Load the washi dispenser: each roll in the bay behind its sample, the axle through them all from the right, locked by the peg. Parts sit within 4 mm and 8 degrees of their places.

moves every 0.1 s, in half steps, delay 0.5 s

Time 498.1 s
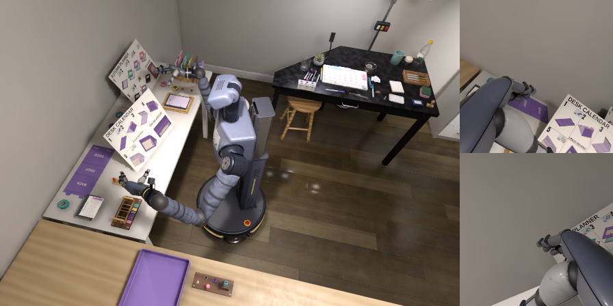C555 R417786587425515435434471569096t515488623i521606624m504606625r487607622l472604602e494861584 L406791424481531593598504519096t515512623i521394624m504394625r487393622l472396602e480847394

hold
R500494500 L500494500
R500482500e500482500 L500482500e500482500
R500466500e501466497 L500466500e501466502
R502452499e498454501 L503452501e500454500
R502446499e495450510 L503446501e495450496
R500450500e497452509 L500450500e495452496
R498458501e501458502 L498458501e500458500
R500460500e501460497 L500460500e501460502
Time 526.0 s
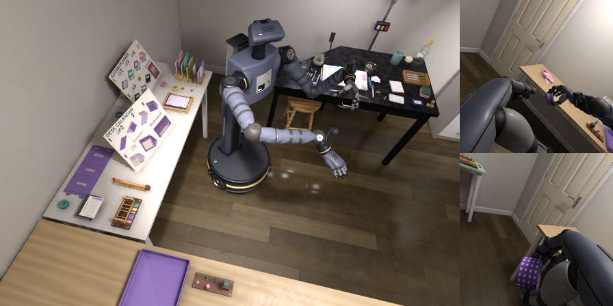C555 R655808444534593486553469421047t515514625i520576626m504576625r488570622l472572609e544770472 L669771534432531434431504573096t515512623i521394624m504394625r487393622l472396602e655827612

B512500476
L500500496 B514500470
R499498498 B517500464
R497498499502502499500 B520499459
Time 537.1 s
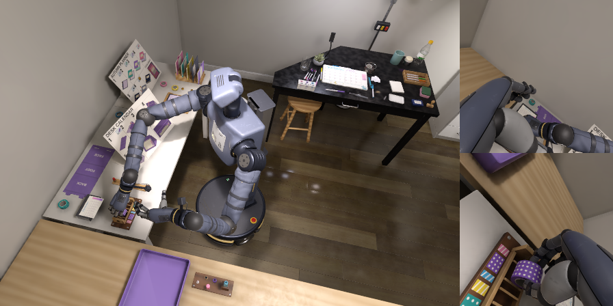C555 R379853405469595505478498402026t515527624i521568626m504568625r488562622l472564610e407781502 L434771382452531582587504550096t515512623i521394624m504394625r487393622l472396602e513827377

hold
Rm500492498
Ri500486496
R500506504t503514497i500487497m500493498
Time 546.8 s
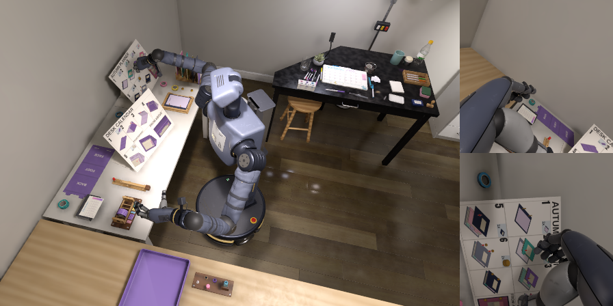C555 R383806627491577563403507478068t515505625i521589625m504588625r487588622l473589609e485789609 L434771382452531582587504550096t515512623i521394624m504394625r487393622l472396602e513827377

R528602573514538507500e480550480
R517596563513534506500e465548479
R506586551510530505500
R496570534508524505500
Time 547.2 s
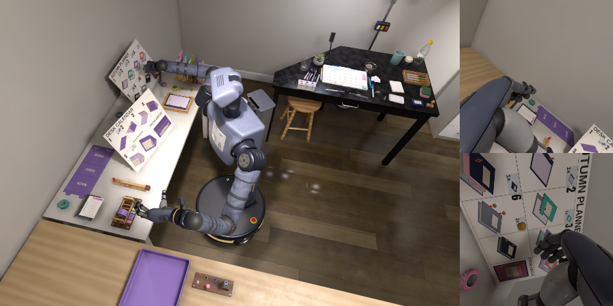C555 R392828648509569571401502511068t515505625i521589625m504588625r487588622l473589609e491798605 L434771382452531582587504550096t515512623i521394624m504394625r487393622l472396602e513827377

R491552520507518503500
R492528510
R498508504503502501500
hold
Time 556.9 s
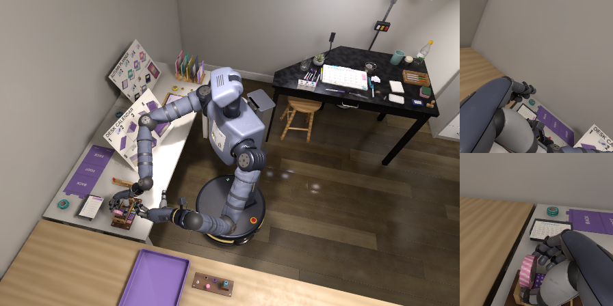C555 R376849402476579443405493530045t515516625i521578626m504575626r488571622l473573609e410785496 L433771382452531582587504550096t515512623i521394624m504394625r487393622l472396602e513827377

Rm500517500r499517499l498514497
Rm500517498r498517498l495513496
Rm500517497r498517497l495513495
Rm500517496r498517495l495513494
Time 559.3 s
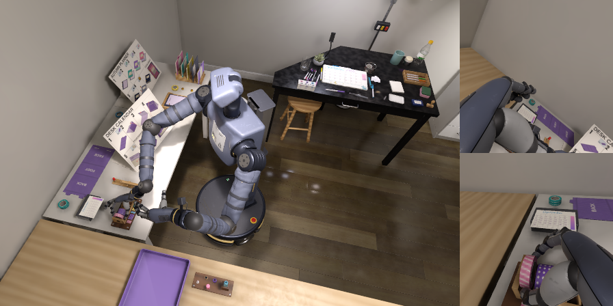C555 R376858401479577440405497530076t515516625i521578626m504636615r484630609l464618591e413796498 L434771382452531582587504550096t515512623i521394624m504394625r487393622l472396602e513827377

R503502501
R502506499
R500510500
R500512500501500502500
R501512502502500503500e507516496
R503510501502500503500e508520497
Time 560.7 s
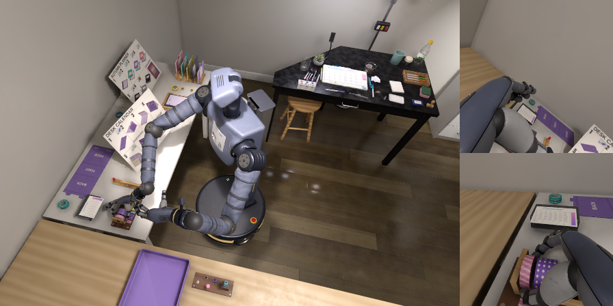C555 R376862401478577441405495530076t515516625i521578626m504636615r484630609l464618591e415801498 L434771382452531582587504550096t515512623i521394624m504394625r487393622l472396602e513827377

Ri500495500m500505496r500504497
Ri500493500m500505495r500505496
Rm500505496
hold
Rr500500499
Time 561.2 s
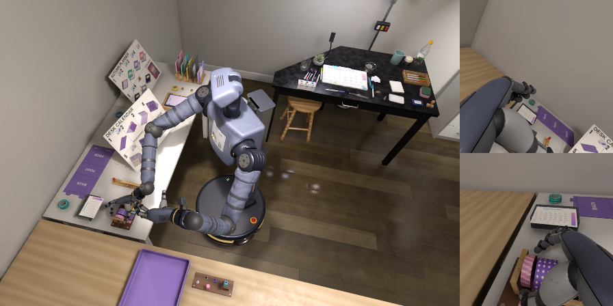C555 R376862401478577440405495530092t517512624i521594625m504645609r483638603l462623585e415801498 L434771382452531582587504550096t515512623i521394624m504394625r487393622l472396602e513827377

Rr500501498
Rm500501498r500500499
hold
R499496503t498490500m500482514r503476519l505492509
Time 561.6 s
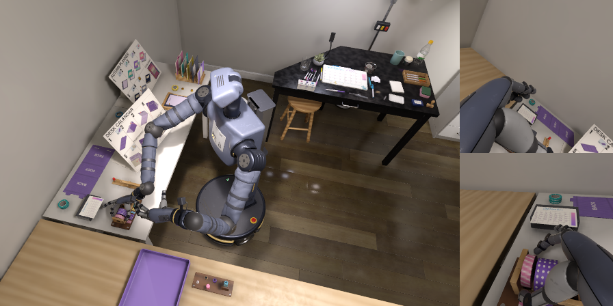C555 R376862401478577440405495530094t517512624i521588625m504654602r483645597l462623585e415801498 L434771382452531582587504550096t515512623i521394624m504394625r487393622l472396602e513827377

R499468510501498502500m500442522r505450525l511472522
R497434521504496502500
R492408543509492503500t500496500e460442556
R488396567514488503500t500503500m500489500r500488501e454424572
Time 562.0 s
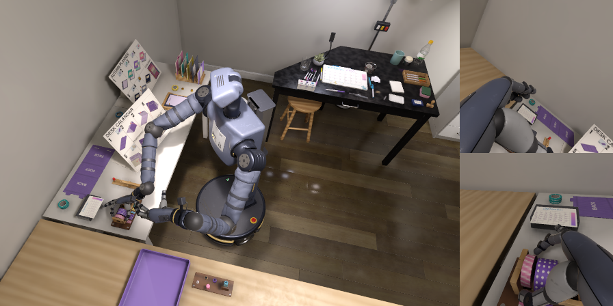C555 R376862401478577440405495530094t517512624i521588625m504654602r483646596l462623585e415801498 L434771382452531582587504550096t515512623i521394624m504394625r487393622l472396602e513827377

R487392584518484505500t500497501i500498500m500501500l500494502e457420589
R487394594520480506500t500512501i500491500m500496500r500495500l500495502e467422604
R484396598520478506500t500502500i500501500m500495500e478422607
R485400602520480506500t500500499m500495500e489422609
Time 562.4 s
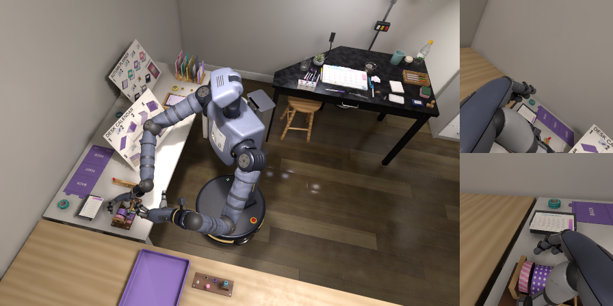C555 R376855403478578441404494528078t515502624i521588625m504603625r487601621l471601604e412798501 L434771382452531582587504550096t515512623i521394624m504394625r487393622l472396602e513827377

R484404605523478507500t500500499i500501500
R484406608523478507500t500499499i500501500m500499500
R485408610523478507500t500499500m500499500
R486412611522480505500e532448610
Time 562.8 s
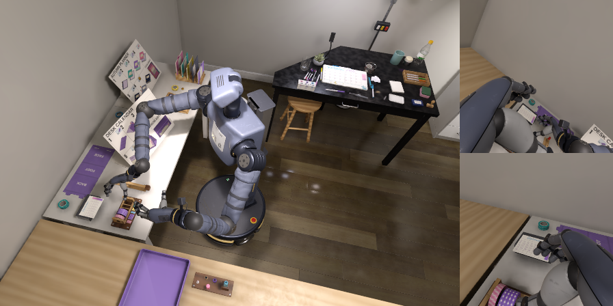C555 R373833420480583448402487517071t515504625i521585625m504594625r487590622l472592608e403782519 L434771382452531582587504550096t515512623i521394624m504394625r487393622l472396602e513827377

R486418616520484506500e541456604
R488422619518486505500e549472602
R491430622518490505500e554488599
R492434624515494505500e558494591
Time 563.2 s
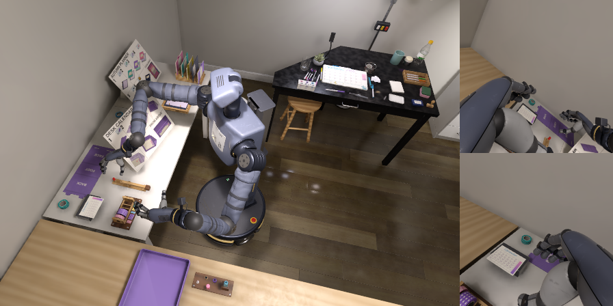C555 R370812442483590459402481499066t515507624i521586625m504589625r487589622l472591609e403767543 L434771382452531582587504550096t515512623i521394624m504394625r487393622l472396602e513827377

R492442629515496505500
R494448632515500505500
R497456633512504504500
R498464634509508503500
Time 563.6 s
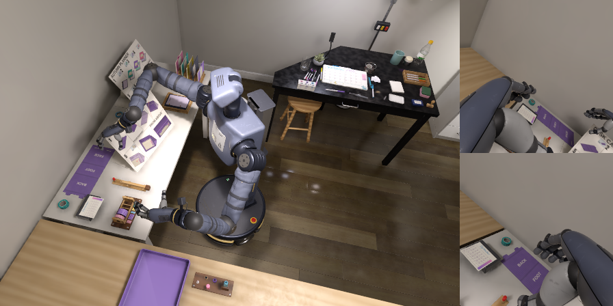C555 R367793470483594472404477482068t515505625i521588625m504589625r487589622l472591609e415758571 L434771382452531582587504550096t515512623i521394624m504394625r487393622l472396602e513827377

R500470638508510505500
R501476639508514505500
R502484641505518504500
R504490640502522503500
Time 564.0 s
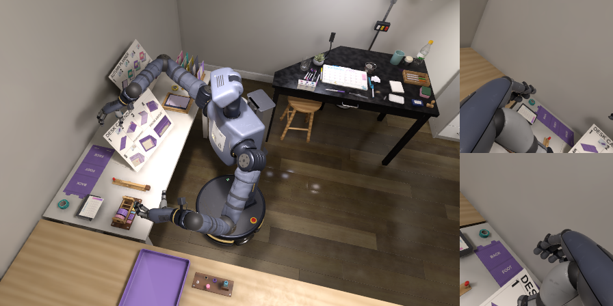C555 R366782495480596480405476478068t515505625i521588625m504589625r487589622l472591609e425759585 L434771382452531582587504550096t515512623i521394624m504394625r487393622l472396602e513827377

R507496640504526502500e567544531
R510502641503528501500
R511506640502530499500
R516512640502534496500
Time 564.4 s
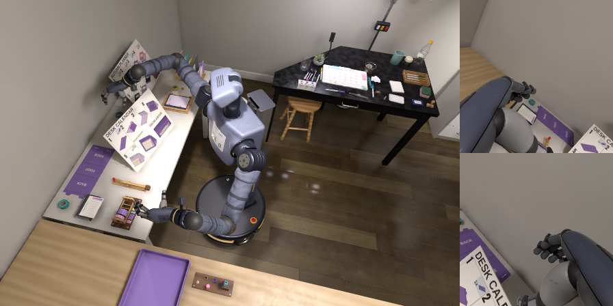C555 R365776525476596487405474484068t515505625i521588625m504589625r487589622l472591609e440767598 L434771382452531582587504550096t515512623i521394624m504394625r487393622l472396602e513827377

R519518637503538493500e547526510
R523524635503544491500e538522507
R528532632501548487500e535514506
R530540628501554483500e524506504
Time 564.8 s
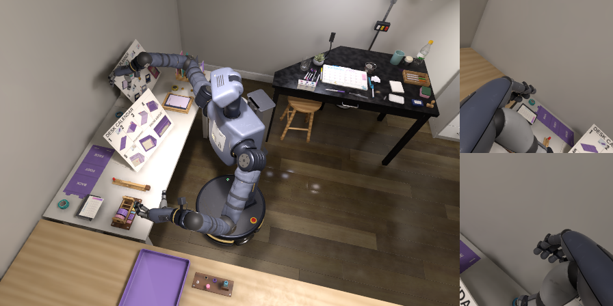C555 R367774555472596493404472501068t515505625i521588625m504589625r487589622l472591609e455776605 L434771382452531582587504550096t515512623i521394624m504394625r487393622l472396602e513827377

R534550620500558478500
R539558613500562474500
R545566607501562471500
R546572601502560470500
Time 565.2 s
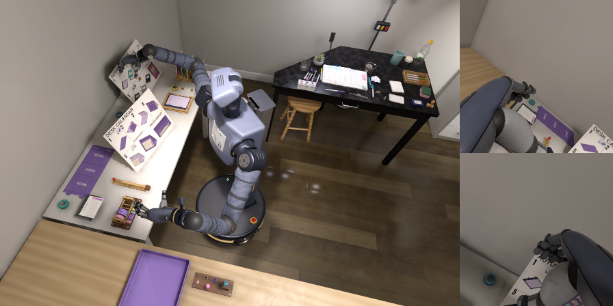C555 R372779589477597503408477531068t515505625i521588625m504589625r487589622l472591609e468782608 L434771382452531582587504550096t515512623i521394624m504394625r487393622l472396602e513827377

R550580596508556469500e501490502
R552588592513548465500e498490501
R555594586517538463500e498488501
R559600577522528460500e496488500
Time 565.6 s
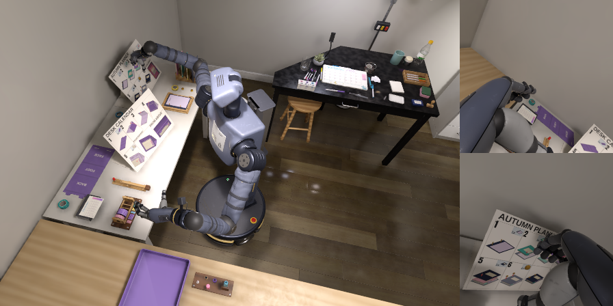C555 R379789611493599508423490563068t515505625i521588625m504589625r487589622l472591609e471782609 L434771382452531582587504550096t515512623i521394624m504394625r487393622l472396602e513827377

R561606565525514458500e496488500
R563610557529502456500e493490500
R562616548529496456500
R556620540525494458500
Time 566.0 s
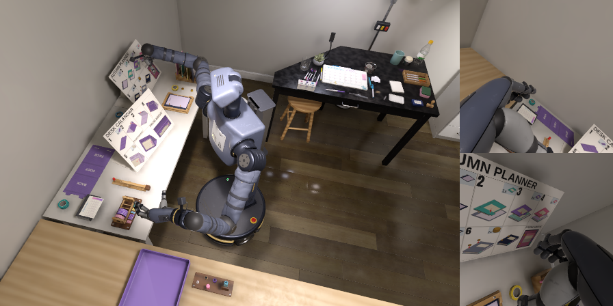C555 R391806633520598509453501588068t515505625i521588625m504589625r487589622l472591609e471779609 L434771382452531582587504550096t515512623i521394624m504394625r487393622l472396602e513827377

R547612532521496465500
R534600523515496476500e430486480
R519580514509498487500e423488476
R509558506504500495500e433490474
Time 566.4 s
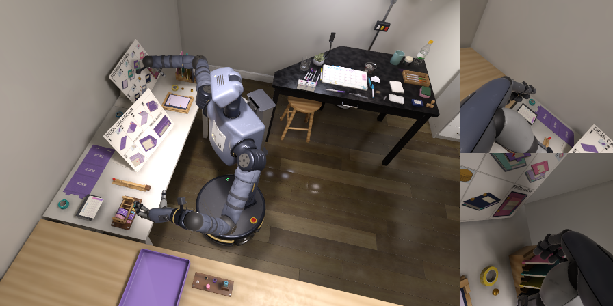C555 R407831649554581524464496593068t515505625i521588625m504589625r487589622l472591609e469776609 L434771382452531582587504550096t515512623i521394624m504394625r487393622l472396602e513827377

R503532501502500499500e463494483
R502510499e490498495
Re503500501
hold
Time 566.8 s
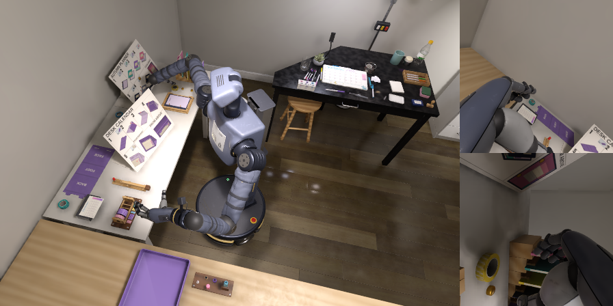C555 R416851656569564535460492592068t515505625i521588625m504589625r487589622l472591609e459774607 L434771382452531582587504550096t515512623i521394624m504394625r487393622l472396602e513827377

hold
R499522498
R499542498
R499544498
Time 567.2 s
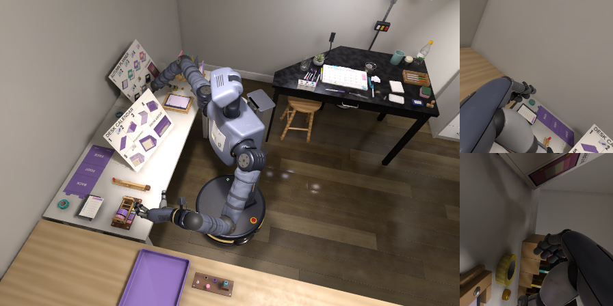C555 R418859657570561537460491591068t515505625i521588625m504589625r487589622l472591609e449773603 L433771382452531582587504550096t515512623i521394624m504394625r487393622l472396602e513827377

R499536498
R501522497
hold
hold
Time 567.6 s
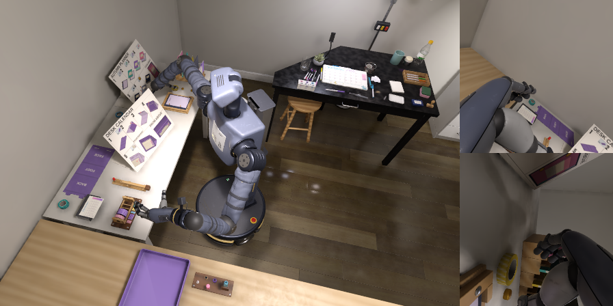C555 R418860657570561536460492591068t515505625i521588625m504589625r487589622l472591609e447773602 L434771382452531582587504550096t515512623i521394624m504394625r487393622l472396602e513827377

hold
Rt500503500i500496500m500496500r500496500l500495501
Rt500511500i500488500m500488500r500488500l500488501
Rt500511500l500495500
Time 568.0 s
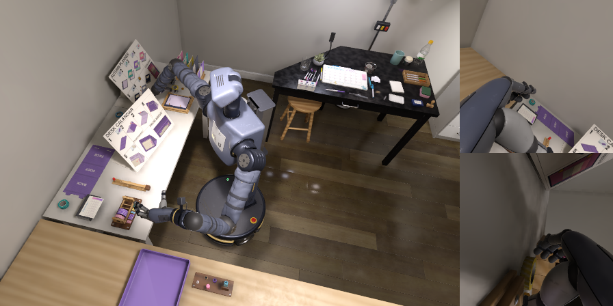C555 R418868656570561536460491591068t515505625i521588625m504589625r487589622l472591609e437775596 L433771382452531582587504550096t515512623i521394624m504394625r487393622l472396602e513827377

Rt500504500i500495500m500495500r500495500l500497499
Rt500503500i500498500m500497500r500498500l500498500
Rt500505499i500496499r500494500l500492500
Rt501519497i500489499m500494499
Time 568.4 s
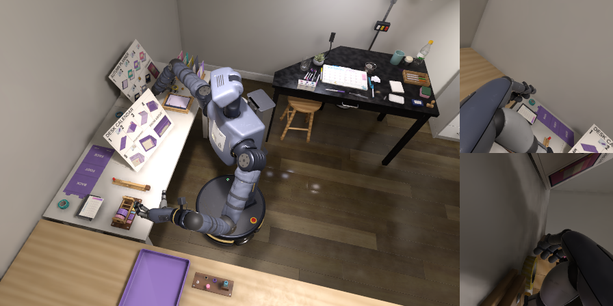C555 R418868656570561536460491591067t515506625i521587625m504588625r488588622l472589609e437775596 L434771382452531582587504550096t515512623i521394624m504394625r487393622l472396602e513827377

Rt502530493i500483497m500492498
R500496500t502522495i499486497m500495498
R500482500t503515497i499485497m500496499r500496500l500496500
R501466502t503509499i499488499m500498500
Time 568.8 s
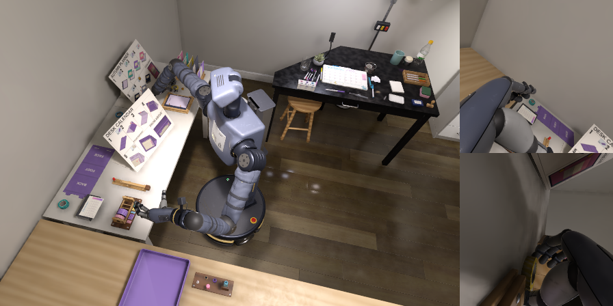C555 R418868656570561536460491591048t515514625i521577625m504578625r487578622l472581609e438775596 L434771382452531582587504550096t515512623i521394624m504394625r487393622l472396602e513827377

R501454502t502506499i499490499m500499500
R503454501t501504499i499491499e544484524 Le500502500
R502470499t500503500i500492499m500501500
R500488500t500502500i500494499
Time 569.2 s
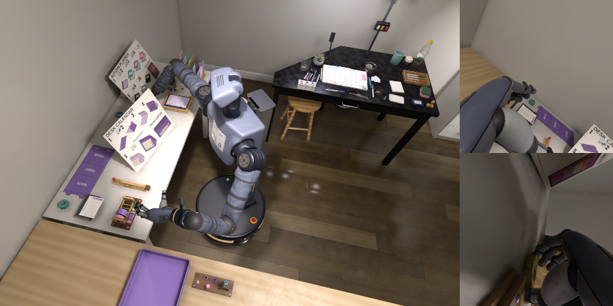C555 R418868656570561536460491591040t514520624i522578626m504572625r488572622l472574609e438775597 L434771382452531582587504550096t515512623i521394624m504394625r487393622l472396602e513827377

Rt501502500
Ri500496500m500501501
R500496500t501503500
R494470494498500504500t500503500
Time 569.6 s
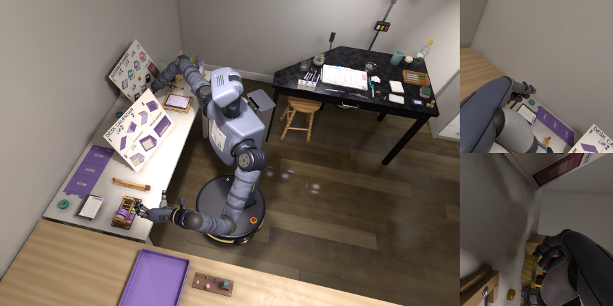C555 R418860656570562536460491591042t515518624i521577626m504571625r488569622l472571609e447772602 L434771383452531582587504550096t515512623i521394624m504394625r487393622l472396602e513827377

R485440488492500510500t500502500
R468418476481498522500
R452410462472498534500i500497500
R438416452466500543500
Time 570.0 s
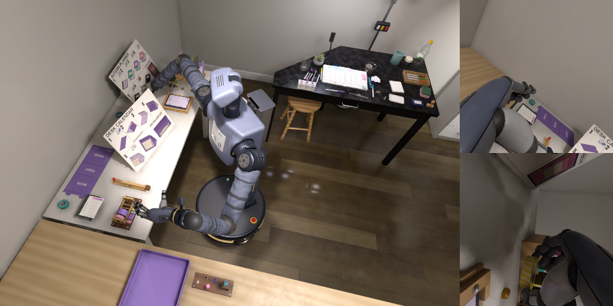C555 R418858656570561536460491591044t515515624i521576625m504573625r488569622l472571609e448771603 L433771382452531582587504550096t515512623i521394624m504394625r487393622l472396602e513827377

R429426445462500548500
R424430437462496548500
R429428429465490546500e537518505
R437422424473486543500
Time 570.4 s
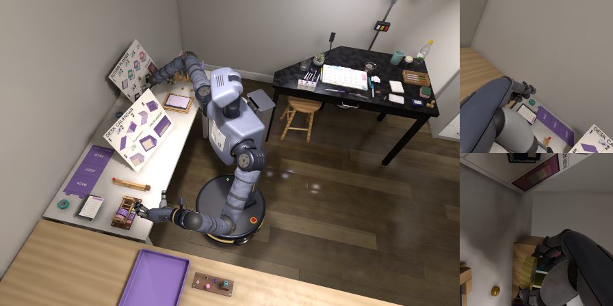C555 R412845652562572531460496592045t515514625i521576626m504573626r488569622l472571609e463767608 L434771382452531582587504550096t515512623i521394624m504394625r487393622l472396602e513827377

R447418420480482539500
R453414416487478535500
R457414414493474533500
R463412412498470530500e507514500
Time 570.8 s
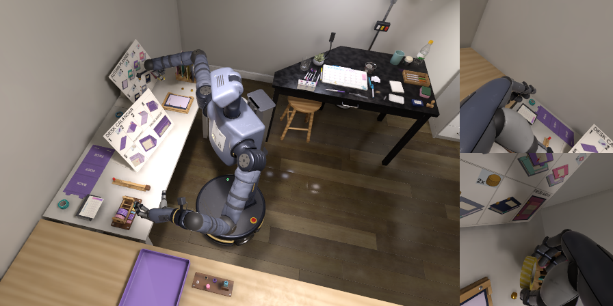C555 R398832641537592512459505591045t515514625i521576626m504573626r488569622l472571609e470768610 L433771382452531582587504550096t515512623i521394624m504394625r487393622l472396602e513827377

R467412412503468527500
R471412410506468525500
R472418404508466523500
R474426396510464522500
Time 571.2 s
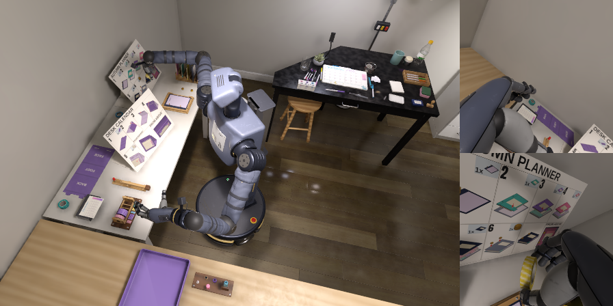C555 R384812621505600499443503582045t515514625i521576626m504573626r488569622l472571609e476771611 L434771382452531582587504550096t515512623i521394624m504394625r487393622l472396602e513827377

R475434390510464520500
R474444386510464515500e455500493
R474452381509464513500e446496490
R474462379510464512500e441492486
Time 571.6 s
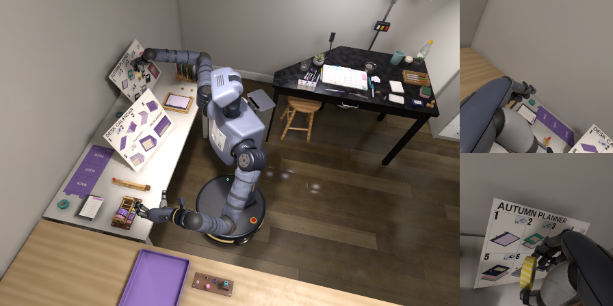C555 R376793602485599501426488567045t515514625i521576626m504573626r488569622l472571609e474772610 L434771382452531582587504550096t515512623i521394624m504394625r487393622l472396602e513827377

R477472375511464510500e433488481
R478480374512464507500
R479488371512466504500
R481496370511468502500
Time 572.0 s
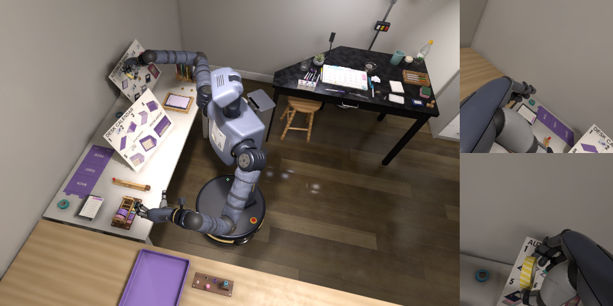C555 R371781582473596503415474547045t515514625i521576626m504573626r488569622l472571609e468772609 L434771382452531582587504550096t515512623i521394624m504394625r487393622l472396602e513827377

R483502370511468502500
R486508371508472502500
R489516372503476501500
R495526373499480498500e432486442
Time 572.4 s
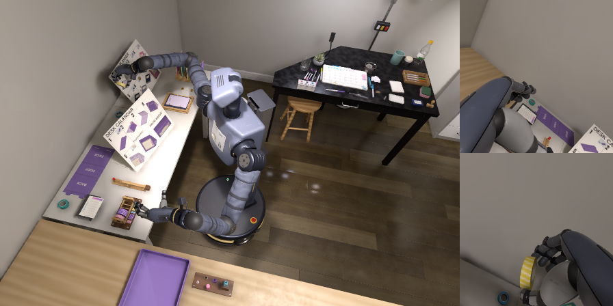C555 R365774555465594502408465521045t515514625i521576626m504573626r488569622l472571609e454769605 L434771382452531582587504550096t515512623i521394624m504394625r487393622l472396602e513827377

R498534375496484498500e434490438
R502538377493488497500e437498436
R509546380490492495500
R511552384485498495500
